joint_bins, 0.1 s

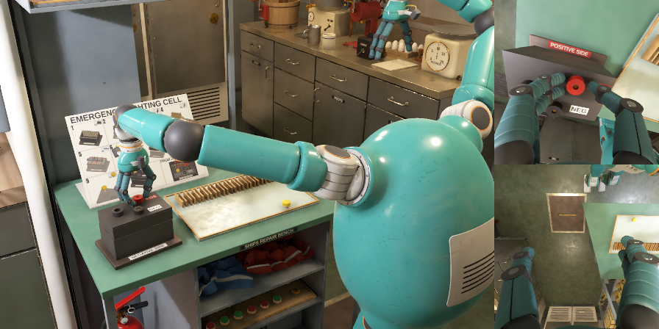R joints 155 80 -103 92 135 -115 -44, 328 -271 458, 0 0 -100, 0 100 0, 126, tips 0 -75 146, 12 74 147, -12 74 147. L joints 104 86 -105 72 -68 81 -74, 479 523 136, -1 0 -100, 24 -97 0, 34, tips 0 26 145, 12 -25 146, -12 -26 146. Torso joints 481. Base. Camera -717 938 843, 75 -49 -45, -55 -83 -1

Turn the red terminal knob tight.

128 128 128 128 128 128 128 255 128 128 128 128 128 128 128 128 128 128 128 127 127 129 128 171 37 128 124 127 128 131 127 128 131 127 128 128 128 128
